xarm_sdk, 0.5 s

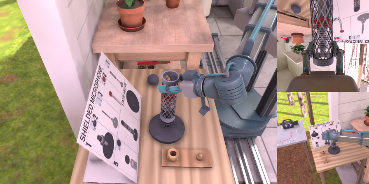R 737 338 254, 45 -76 -47, 86 52 0, 54. Camera 974 859 794, -17 -68 -71, -96 29 -4
arm.set_servo_cartesian([736.7, 338.3, 254.0, -179.6, 62.2, 121.4])
arm.set_gripper_position(477)

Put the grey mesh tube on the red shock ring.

arm.set_servo_cartesian([734.5, 337.7, 251.5, -179.4, 62.1, 109.0])
arm.set_gripper_position(673)
